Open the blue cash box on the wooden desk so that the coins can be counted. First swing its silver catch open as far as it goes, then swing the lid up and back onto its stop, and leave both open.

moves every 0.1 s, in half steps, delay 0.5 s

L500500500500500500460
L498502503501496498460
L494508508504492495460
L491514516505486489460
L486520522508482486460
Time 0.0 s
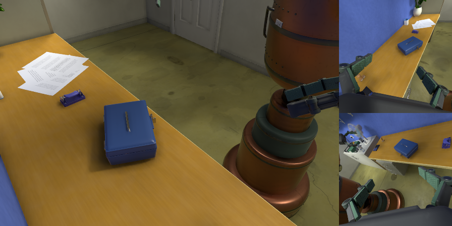C540 R506573522497560420406526523138e581568607 L562575347416552517540538583138e685594353

L480526530510476483460
L476532540512470479460
L472538546512466477460
L468542554513466475460
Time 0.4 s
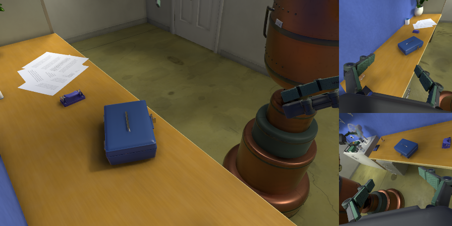C540 R506573522497560420406526523138e581568607 L562576348416553515538537585123e685593353

L465546561514466473460
L463550567516466475460
L459554577516464475460
L455558586516466475460
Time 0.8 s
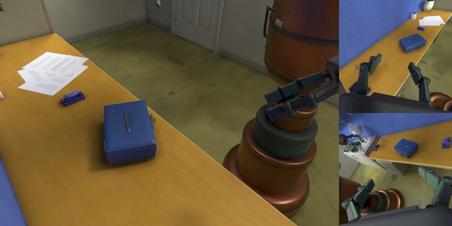C540 R506573522497561420406526523138e581568607 L558581354421561507529528592087e684589349

L451562595515468476467
L449564597512470479500
L448564598510474483500e320482483
L450564600509478487500e326510507
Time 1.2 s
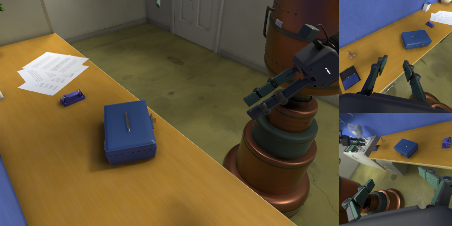C540 R506573522497561420406526523138e581568607 L552589364430572497513516598050e673581339

L447566600510482490500e340544532
L446568602509486494500
R502498501 L445570603507490500500
L446570602505492504500
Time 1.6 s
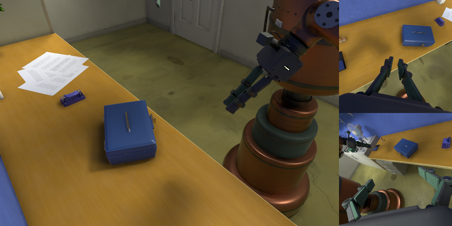C540 R506573522497561421406526523138e581568607 L543600380441580491496508600014e646574329

L444572600503494510500
L442574596501496516500
L447568583500498520500
L457556565499500522500
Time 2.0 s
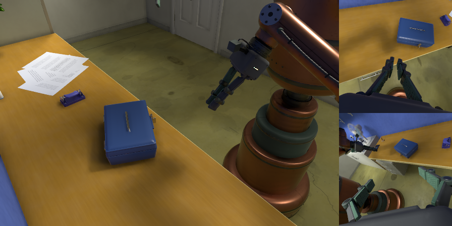C540 R506573522497561421406526523138e581568607 L534611396447584489485504599013e618579333

L465546549499500522500
L470540545499502519500e477504515
L472536542499502519500e433440491
L477528535498502516500e399388476
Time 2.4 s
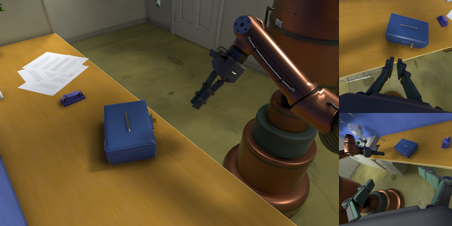C540 R506573522497561420406526523138e581568607 L524623412442581487481502598013e603593345

L483524517499500512500e390362477
L489522515500500510500e385354495
L491522513501500508500e378350518
L490520507500500507500e377346539
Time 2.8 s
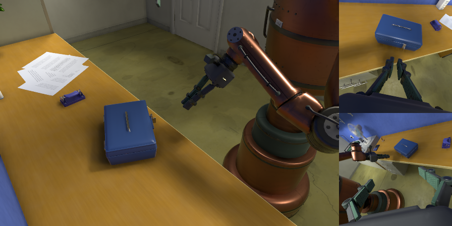C540 R507573522497561420406526523138e581568607 L518631421433573486480501598013e599600353

L491522509501500506500e379350565
L491520506498498506500e381356589
L492522504497498508500e381364623
L488524503496496512500e381372668
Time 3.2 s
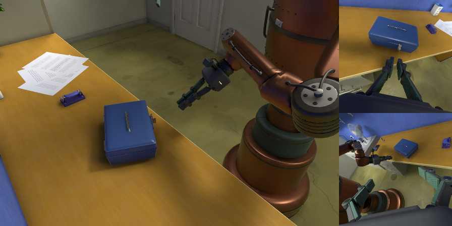C540 R506573522497561420406526523138e581568607 L514636426427567485480501598013e582581350

L478522496494496518500e395392693
L474520496492496521500e419432686
L471520496492496524500e446476663
L476528500493496527500e463518646
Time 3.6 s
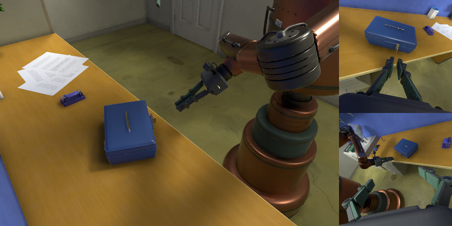C540 R506573522497561420406526523138e581568607 L513639428423562485481499598013e561557359

L479530502494496525500e477536624
L485526504494496523500e487544599
L490518503497496515500e496536564
hold
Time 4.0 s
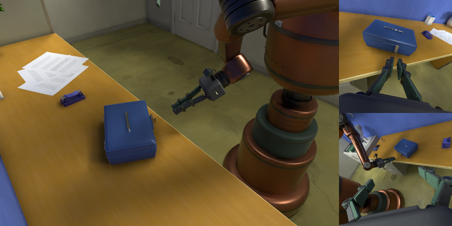C540 R506573523497560420406526523138e581568607 L509643428417553483479500598013e543539387

hold
hold
L502500501500500500500
hold
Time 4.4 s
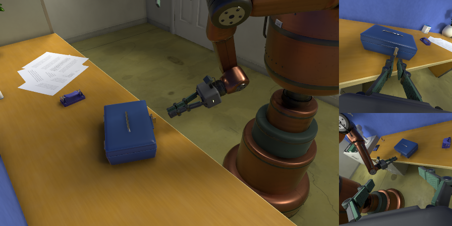C540 R506573523497560420406526523138e581568607 L505647427410540480478500597013e538542409

hold
hold
L491504499
L481508496e499498504
L463514493e500500507
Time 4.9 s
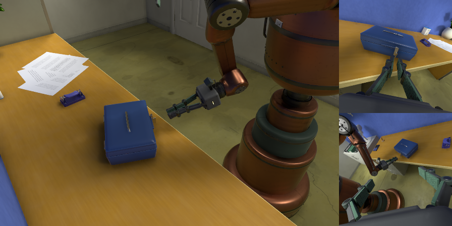C540 R506573522497560420406526523138e581568607 L505648428410538479477500597013e538545413

L454516491e499496512
L454516491e500500507
L460514491500502500500e500500507
L469512492
L475510494
L481508496
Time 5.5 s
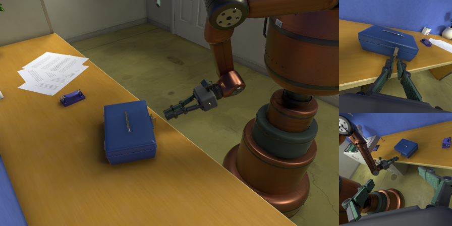C540 R506573522497560420406526523138e581568607 L501650427410537479477500597013e538545413

L484506495496500499500
L490504497484506495500
L496502499466514493500e499498512
L500500500436526486500
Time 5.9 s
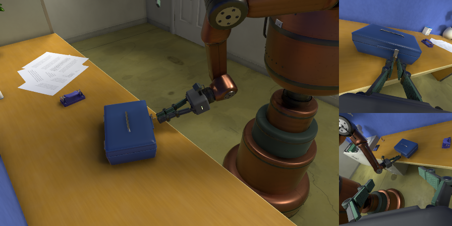C540 R506573522497560420406526523138e581568607 L494652425410537479478500597013e538545414

L501500498411536480500
L500498500392544476500
L499498502381550473500e505484588
L499498504377552472500e505490558
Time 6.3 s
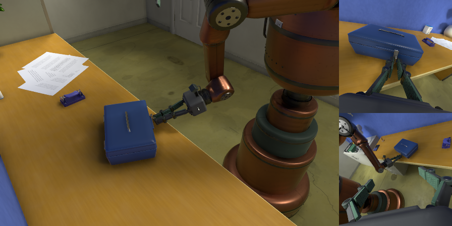C540 R506573522497560420406526523138e581568607 L492654425410537479479505598013e538545415

L499498504377552472500e503496530
L500498503383548474500e501500508
L500500503392544476500e500500503
L502500504406538479500e500500500
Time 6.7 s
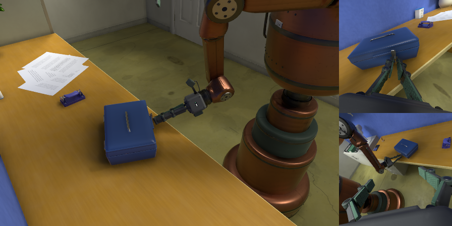C540 R506573522497561420406526523138e581568607 L492654424410537479502554584013e538544423

L500502503421532482500e500500500
L502500501441524487500e500500500
L500500500460518491500
L501500498477510494500e500500497
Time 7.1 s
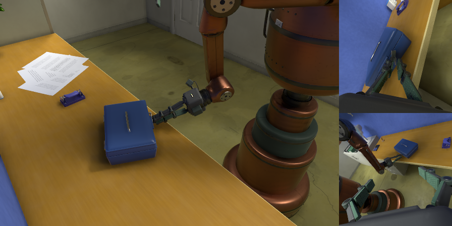C540 R506573522497560420406526523138e581568607 L491653424410537479532591526013e538542431

hold
L501500498496500499497
hold
hold
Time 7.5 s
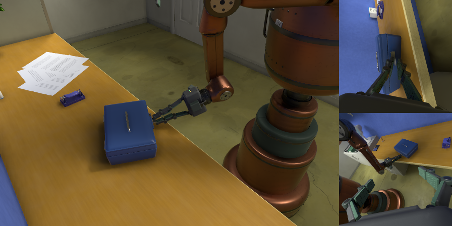C540 R506573522497560420406526523138e581568607 L491654425410537479541588478013e538542431

hold
hold
hold
L513498499503500500504
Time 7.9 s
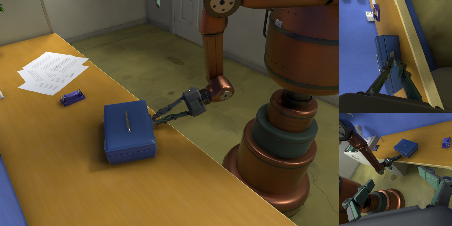C540 R506573522497560420406526523138e581568607 L491654425410537479542586471014e538542430

L524496498507498500500
L531488491513494502500
L525482483522490504500
L516474472530486507500
L504472464536486509500
L497472463536486509500
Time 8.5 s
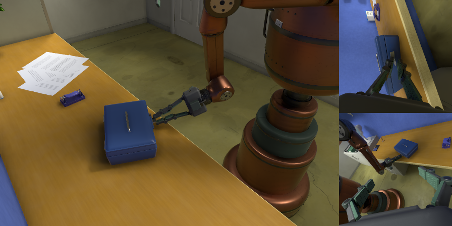C540 R506573522497560420406526523138e581568607 L492654425410537479542586472017e538542430

L490472466534488507500
L487476473525490506500
L488482479516492505500
L491488489
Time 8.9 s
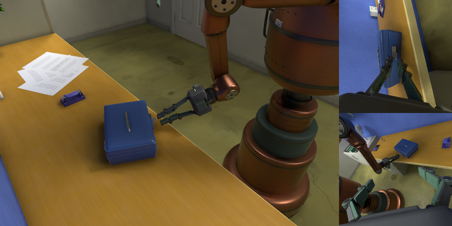C540 R506573522497560420406526523138e581568607 L496651422410538479541590486018e538541426

L495494494504498501500
hold
hold
hold
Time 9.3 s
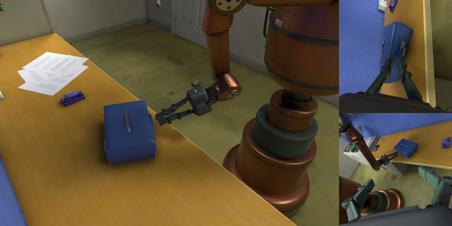C540 R506573522497560420406526523138e581568607 L495646416410538479538592506018e537536416

hold
hold
L496500499500500500521
L490500497
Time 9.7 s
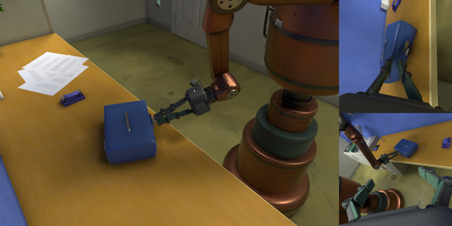C540 R506573522497560420406526523138e581568607 L494645415410538479537592509018e538535414

L484502495
L482500494499500502500
L482500494e500500507
L482500494e500498507
L482500494e500498500
L484498495e500494500
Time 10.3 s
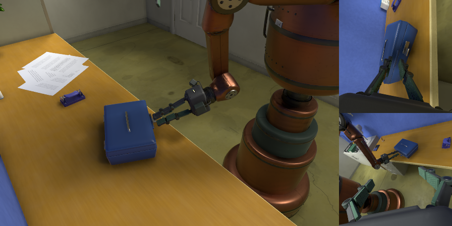C540 R506573522497560420406526523138e581568607 L493645415410538479537592509028e538535414

L490492497500498500500e500490500
L496482499e501484498
L497474500
L498466499
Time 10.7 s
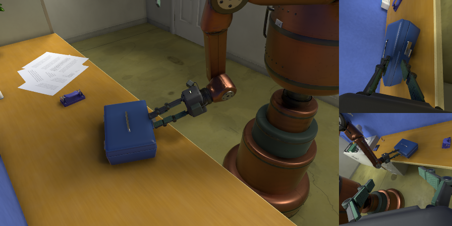C540 R506573522497560420406526523138e581568607 L490646414410537479536593508039e538535414

L497460498
L494454498500500500500
L490446497500500497500e509444474
Re500502500 L484440495501500496500e515436452
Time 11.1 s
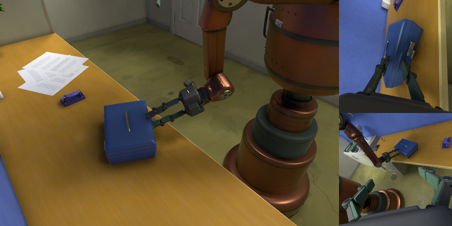C540 R506573522497560420406526523138e581568607 L488644414410537478536593509039e538533414

L477434494503500490500e523422430
L471432492505500484500e533414417
L465434490506500475500e544408406
L461436489506500467500e554414396
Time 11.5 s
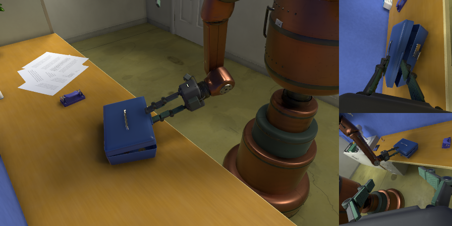C540 R506573522497560420406526523138e581568607 L487638414410538478537592509039e538527413

L451440486508500461500e557424401
L443446486511500458500e555438414
L436452486513502455500e548450434
L432454488515504456500e538468448
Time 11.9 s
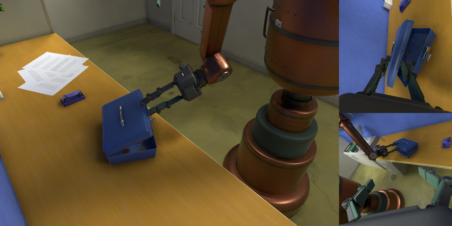C540 R506573522497560420406526523138e581568607 L484627413413545479544589510039e541515403

L427456489515504459500e525496452
L419456488516506465500e517528443
L410462484516508475500e506564438
L402470478516508485500e497580446
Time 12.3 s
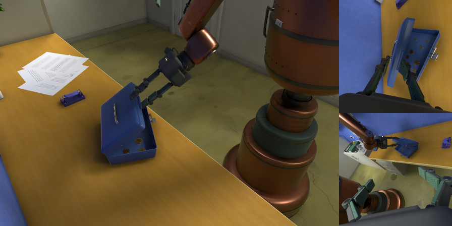C540 R506573522497560420406526523138e581568607 L476618410426564480562577514039e550502388

L401484473515508493500
L401496473513508499500
L410508474510506503500
L419518478509506504500
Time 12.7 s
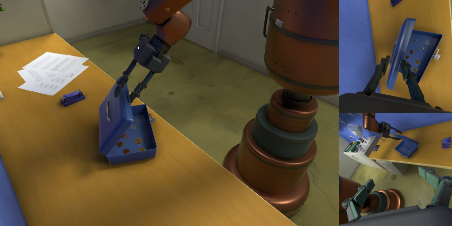C540 R506573522497560420406526523138e581568607 L465611408443581486579558518039e555500379

L432522481
L445524484505504504500
L455520487
L463520490
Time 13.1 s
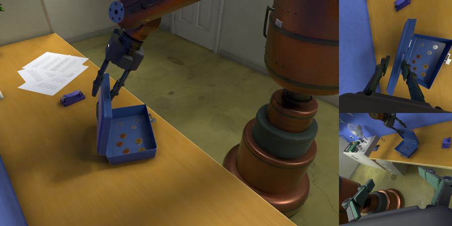C540 R506573522497561420406526523138e581568607 L448608404448585495583552519039e554512373

L469518492
L475516494
L484514495
hold
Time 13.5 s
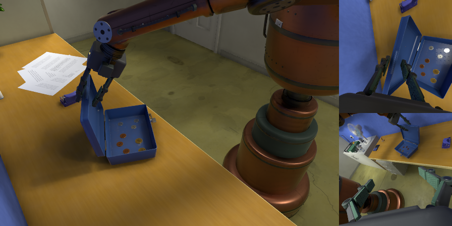C540 R506573522497561420406526523138e581568607 L437612401447585499583552519039e550524375

hold
hold
L500498500502500501540
L507488500500500500540
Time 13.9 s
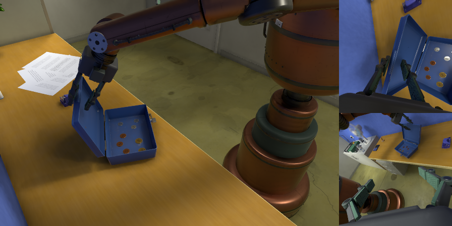C540 R506573522497561420406526523138e581568607 L431614400446584500583553519039e547531378

L517472500500500500540
L536448501500500500540
L555428503500500500540
L574410507500500500540
L585404510500500500540
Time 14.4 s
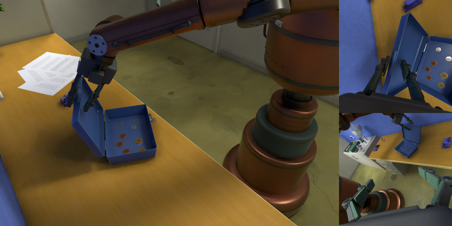C540 R506573522497560420406526523138e581568607 L431615399446584500583553519039e547533379

L591406511501500498540e561400453
L589414513500500497540e559416459
L578430512500500497540e551436468
L559450511500500497533e536458477
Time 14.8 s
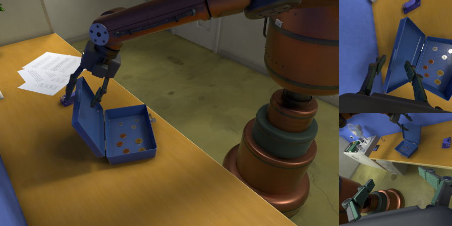C540 R506573522497560420406526523138e581568607 L435608400446584500582553519069e550525374

L535472506
hold
hold
hold
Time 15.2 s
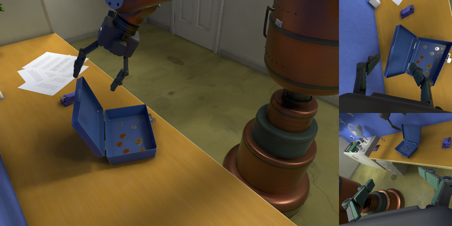C540 R506573522497560420406526523138e581568607 L449592402445583500582554519105e560508366

hold
hold
hold
hold
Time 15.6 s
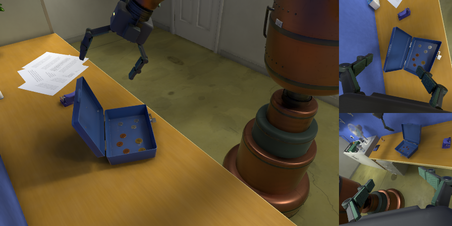C540 R506573522497560420406526523138e581568607 L457586403445584500582554519138e565503363

hold
L501498498
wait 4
L502500501
hold
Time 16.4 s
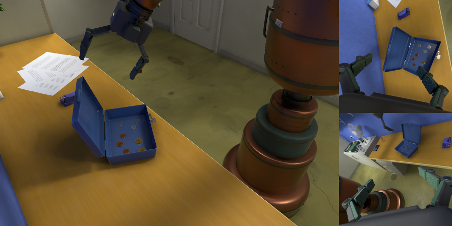C540 R506573522497560420406526523138e581568607 L457586403446584500583553519138e565503363

hold
hold
hold
hold
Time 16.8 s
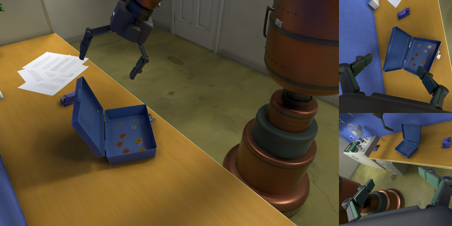C540 R506573522497560420406526523138e581568607 L457586403446584500583553519138e565503363

L500498500
hold
hold
hold
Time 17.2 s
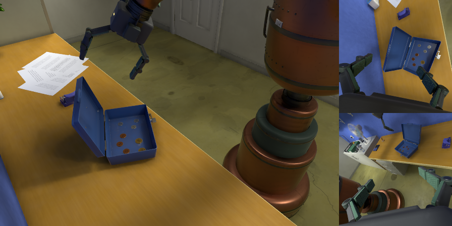C540 R506573522497560420406526523138e581568607 L457586403446584500583553519138e565503363

done
